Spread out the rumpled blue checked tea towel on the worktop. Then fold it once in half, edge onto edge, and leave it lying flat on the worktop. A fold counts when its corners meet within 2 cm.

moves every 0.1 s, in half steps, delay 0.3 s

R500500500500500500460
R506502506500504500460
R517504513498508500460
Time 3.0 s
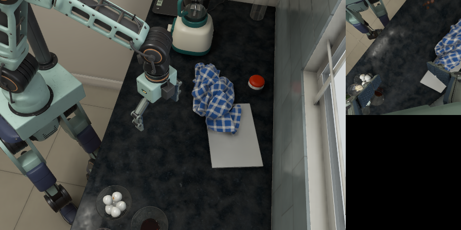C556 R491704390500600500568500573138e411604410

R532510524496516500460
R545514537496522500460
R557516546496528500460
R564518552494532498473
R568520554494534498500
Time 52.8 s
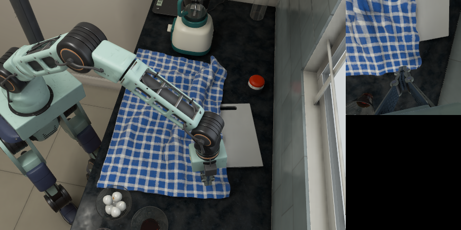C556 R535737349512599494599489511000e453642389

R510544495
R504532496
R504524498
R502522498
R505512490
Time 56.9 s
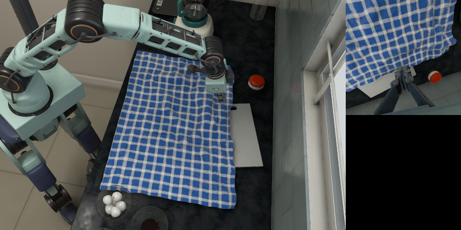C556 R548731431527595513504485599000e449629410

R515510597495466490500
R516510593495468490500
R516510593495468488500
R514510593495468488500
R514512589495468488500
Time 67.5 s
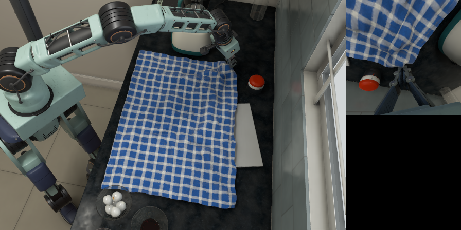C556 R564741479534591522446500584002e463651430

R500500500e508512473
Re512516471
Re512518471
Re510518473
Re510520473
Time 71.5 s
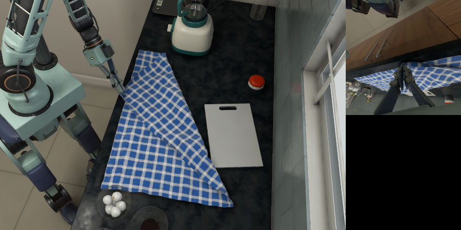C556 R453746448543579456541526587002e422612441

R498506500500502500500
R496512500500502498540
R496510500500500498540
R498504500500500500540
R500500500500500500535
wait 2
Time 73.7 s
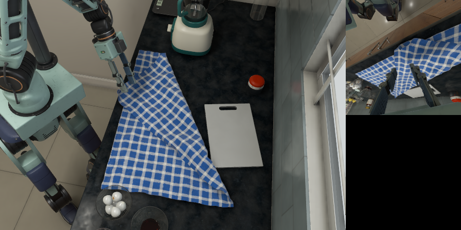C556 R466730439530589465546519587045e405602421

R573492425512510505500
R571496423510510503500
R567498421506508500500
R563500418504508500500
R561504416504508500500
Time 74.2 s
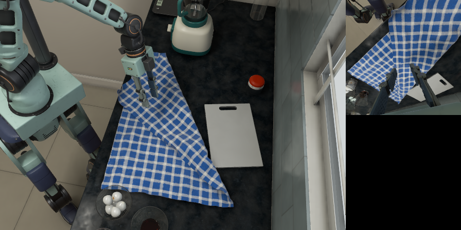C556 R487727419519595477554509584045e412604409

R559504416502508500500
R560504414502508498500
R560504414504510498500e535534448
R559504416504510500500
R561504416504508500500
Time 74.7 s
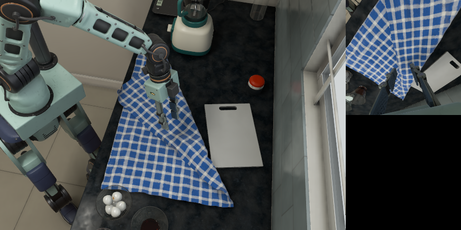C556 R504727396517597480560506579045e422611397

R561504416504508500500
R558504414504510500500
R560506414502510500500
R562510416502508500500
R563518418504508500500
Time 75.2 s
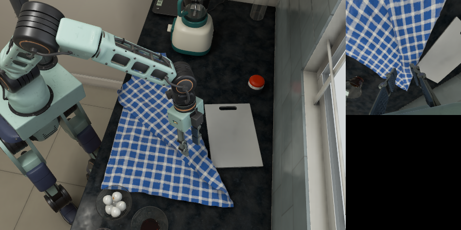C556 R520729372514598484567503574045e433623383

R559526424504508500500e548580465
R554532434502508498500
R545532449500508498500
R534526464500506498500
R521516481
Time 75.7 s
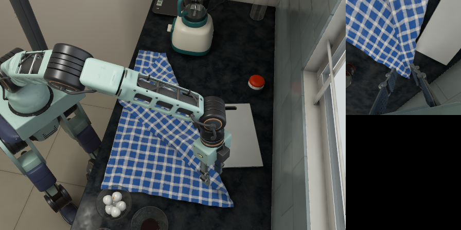C556 R537734349511599487573501568045e446644374

R507504491
hold
hold
R500500500500500500500
hold
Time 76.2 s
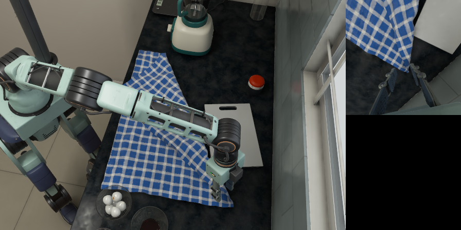C556 R543738342511599487575500566045e451653373

hold
R510510495500502500491
R519520489
R523528486500504500500
R521528487
R515528491500502498500
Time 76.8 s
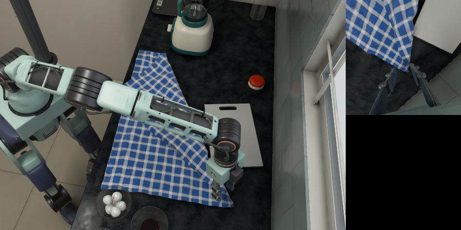C556 R544740342511599487576500565042e453657373

R512528493
R508524493
R504522496500500500500
R502514498
hold
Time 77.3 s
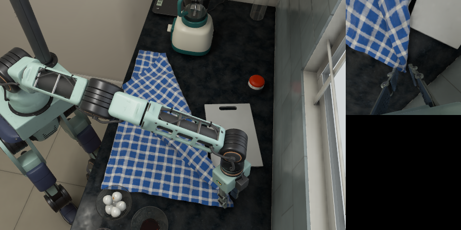C556 R548747339511598487577499564036e458666375

hold
R500498500500500500464
hold
hold
hold
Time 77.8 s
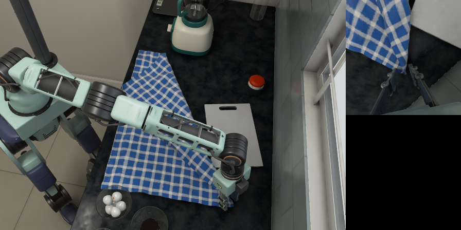C556 R549750338511598487577499564036e458668375

hold
hold
hold
R496490500500502500500
R492476501
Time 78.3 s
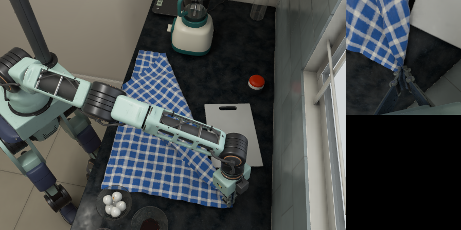C556 R549750338511599487577499564002e458668375

R488458503502504498500
R482448505504506498500
R476444508506506498500
R473450512506506498500
R477460510
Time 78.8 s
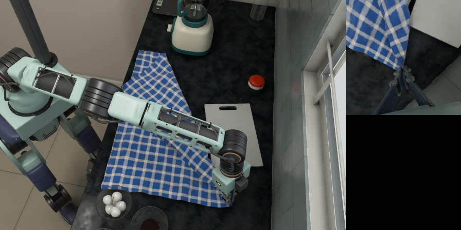C556 R547743339512598487579498562002e455659373

R484474507502502498500
R492488503
hold
hold
hold
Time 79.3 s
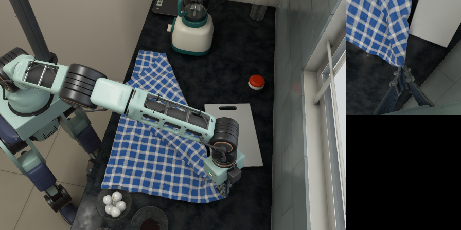C556 R541732341514598490581494558002e448648372

hold
R490486505502502498500e485484493
R481470511504504496500e467464490
R467446516503506492500
R455432523505508490500
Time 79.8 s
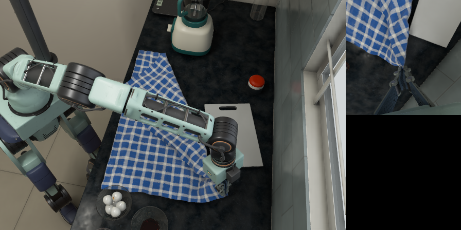C556 R541732341514598490581494558002e447647371

R442422528507508487500
R434422528509508487500
R424430531511510487500
R418440534511510489500
R410452534511508489500
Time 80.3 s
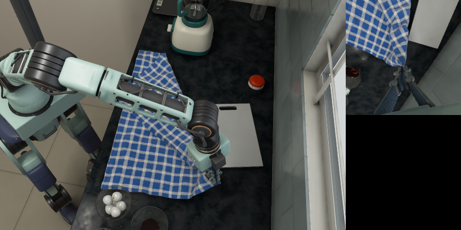C556 R529715347524597493584484553002e427625373

R404464536511508487500e397440547
R402482537511510487500e402448557
R400500535513512487500
R404518532515514487500
R406530530517514485500
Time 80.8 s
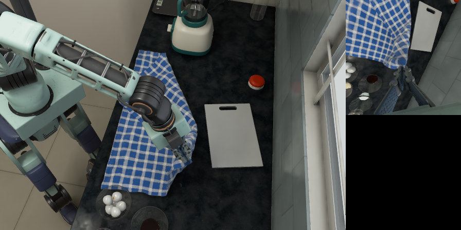C556 R505702357536593498585468543002e398606386

R408538528517514485500
R410542526517514487500
R411550524519516487500
R415552520519516485500
R422552507515512485500
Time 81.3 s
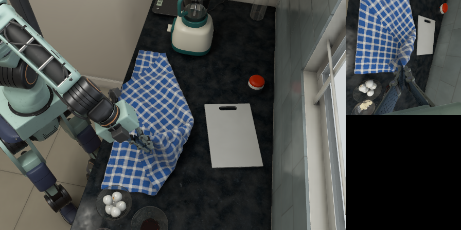C556 R478709365549587505583451526002e387599410

R436552496511506487500
R449558485507502489500
R458560477503500490500
R464562472501500490500e415544369
R466562470501500490500
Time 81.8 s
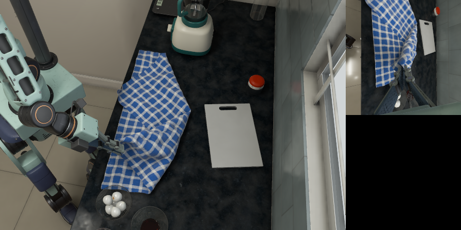C556 R458723368562578510577437509002e381600401

R472552476501500492500
R481538483
R489520491500502500500
hold
R500502500
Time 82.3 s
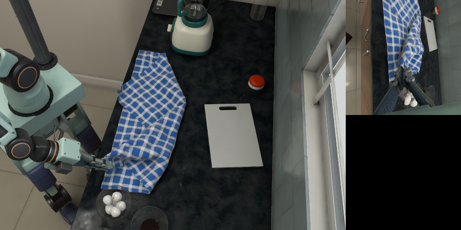C556 R449739361569571512571430508002e361614372

hold
hold
R497506488500500498500
R493516478
R490524473
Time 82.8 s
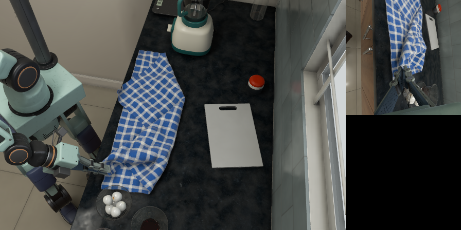C556 R448741360569571512571430507002e360615371

R492526472498498500500
R496524476
R497520482498500500518
R497506490
R496494498
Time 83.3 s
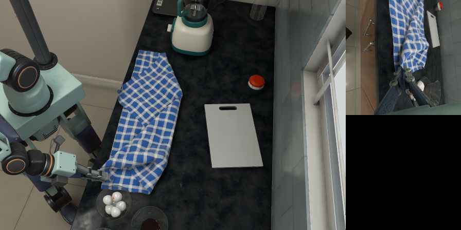C556 R446747354570571512570429509002e358621363

R486488501
R472486500
R466476502502502504500
R470464506501502510500
R491450511501504520500
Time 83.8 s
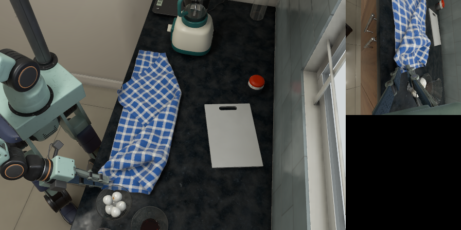C556 R443747352570571511570429509020e357620365

R511444515502508528508
R533458512502508532500
R545478507502510532500
R552492503502512532500
R560496502502512530500
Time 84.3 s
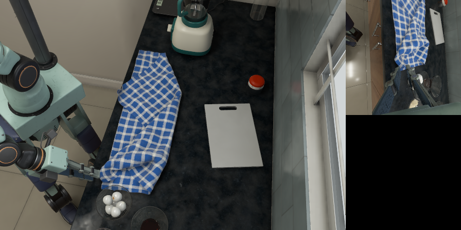C556 R441735355557582509582442504025e377603390

R564498502500514530500
R562500502498514532500
R564502504498514532500
R562502504498514530500
R554502502496512528500
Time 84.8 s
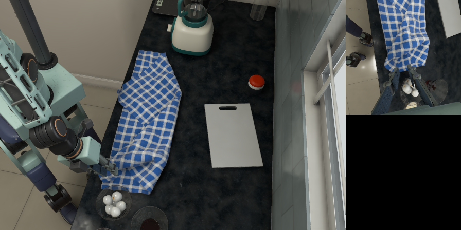C556 R456733356531595505595470494028e392603393

R548500503496510524500
R538502501497508518500
R524502500497506512500
R512500501
R504500502500502500500
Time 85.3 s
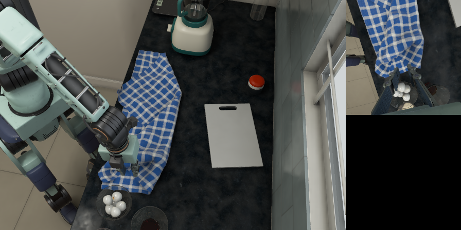C556 R472733356504600501599496484028e409608387

hold
hold
R494504504500494500505
R488508507500488500500
R481512511498484498500
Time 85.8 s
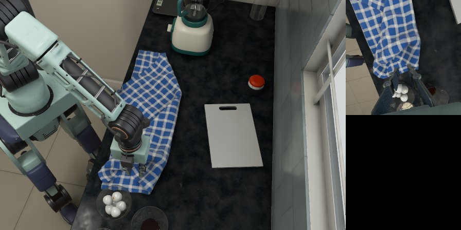C556 R474733356500600500598500482028e411609387

R477518514498478498500
R475524514500478500500
R479530511500480500500
R487542509
R494548504500496500500
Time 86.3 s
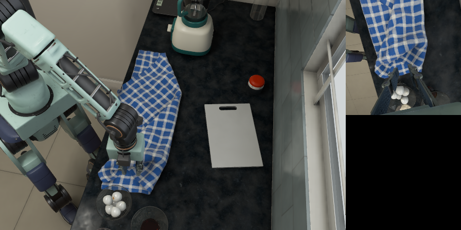C556 R469737359501600499600499496033e409608388

R498542500
R500532500
R500522502
R500518500500502500500
R506510498500510500500
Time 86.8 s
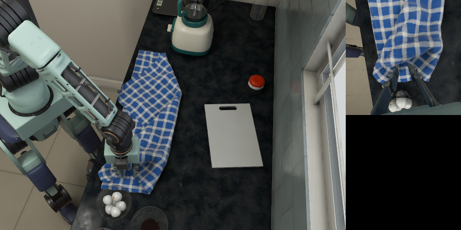C556 R467748360501600499600499504033e414612384

R512504495500518500514
R518506493500522500500
R517506491500522500528
R517508491500522500500e511510491
R515508489500522500524
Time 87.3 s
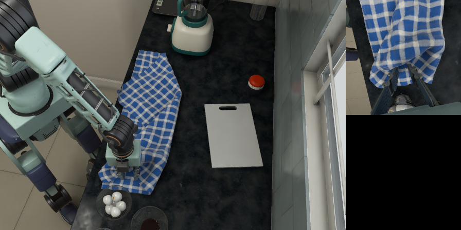C556 R468750360501600499600499495035e416613383

R515508487500522500500
R513510487500522500521
R513512485500522498500
R511512483500522498521
R513514481498522498500
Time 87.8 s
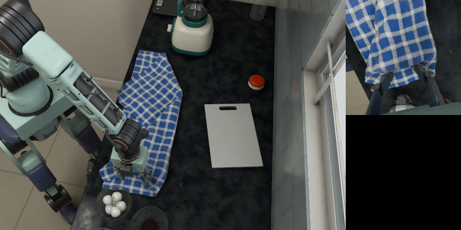C556 R473751357501600499597499474077e420616381

R511514483498520500519
R507510489500512500500
hold
R498504498500502498500
R498500498
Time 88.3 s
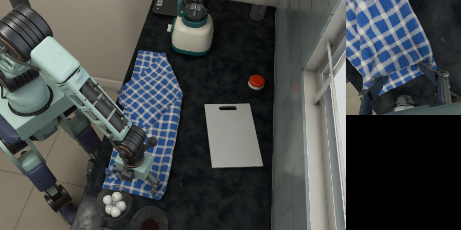C556 R476754353500600499590499457116e423618380

R500474498
R500446500
R500432502
R500436500
R502462500
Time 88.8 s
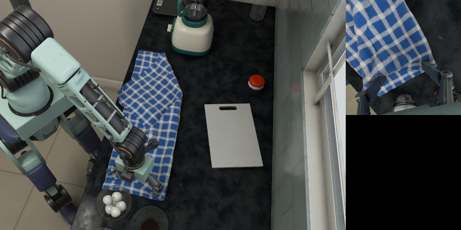C556 R476750352501600499590499455118e420615383

hold
hold
hold
R494498500500494500460
R490496501500486500460
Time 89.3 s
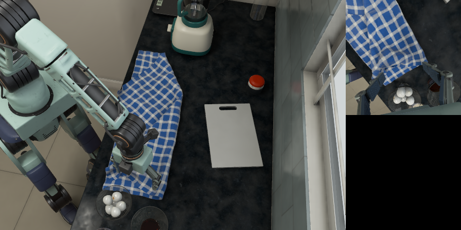C556 R476739353501600499589498455118e416612386

R484494503500478500460
R478492505500472502460
R474490506500468502460
R474490506500466500460
R472490506500462500470
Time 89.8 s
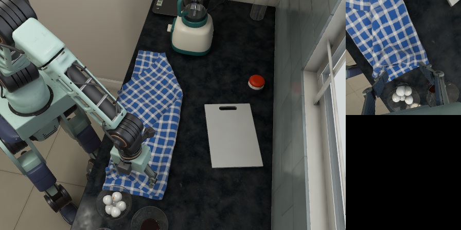C556 R473738353501600499595499467086e413610386

R472490506500462502500
R472494506500464502500
R472496506500464500500
R470498506500464500500
R472498506500462502500
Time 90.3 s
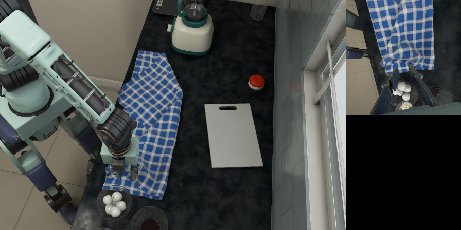C556 R466735355501600499600499502034e407607389

R472500504500462502500
R472502504500464500500
R472502504500466500500
R474504506500470502500
R482504503500476502500
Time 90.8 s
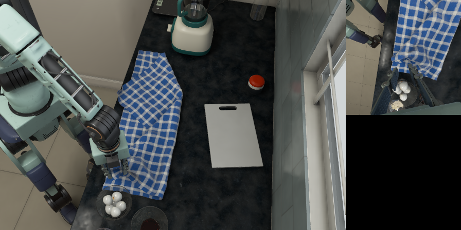C556 R458735356500600499593500536034e402605391

R488502501500484500500
R494500500
hold
hold
R500500502500494500510
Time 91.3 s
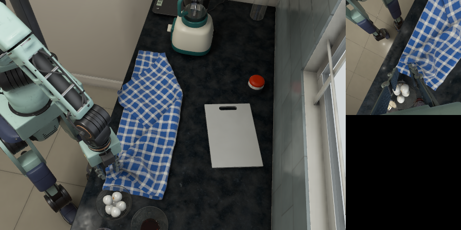C556 R452736357500600499582500557034e399604392

R500500502500488500500
R500500502500480502500e493502492
R498500504500472502500
R498500504500466500500
R500498506500464500500
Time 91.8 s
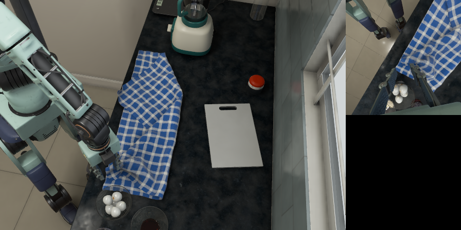C556 R452736358500600499577501564044e399604391

R500500504500464500500
R498500504500464500500
R498500504500464500500
R498498504500464500500
R498500504500464500500
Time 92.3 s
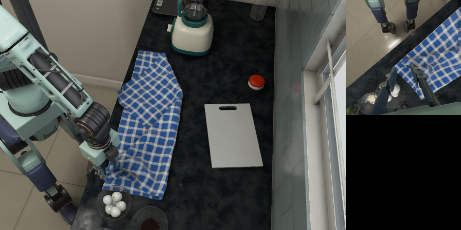C556 R452736359500600499551501586044e397604391

R500500504500464500500
R500500504500464500500
R498500504500464500500
R498500506500464500500
R498500504500464502500
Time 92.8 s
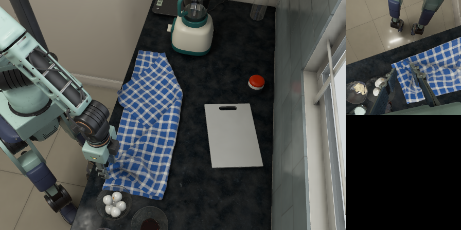C556 R452735360500600499519501598044e396604390

R500502502500464502500
R500502502502464500500
R498500504502466500500
R498502504500470500500
R500510504500478500500
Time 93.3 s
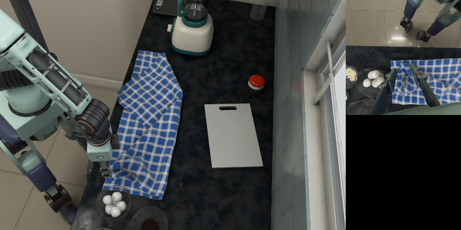C556 R452736361500600500483500599044e395605389

R500520504500486500500
R500530502500492500500
R500536502500494500500
R500536500500496500500e512514469
R500532500500496500500e510512471
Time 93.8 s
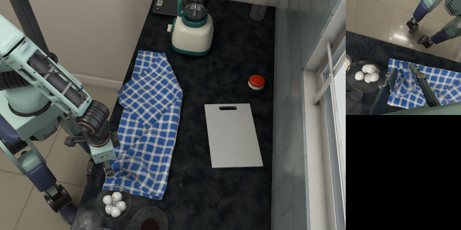C556 R451740362499600500465500594044e396606386

R500518500
hold
hold
R500500500500500500460
R500500500500500500460
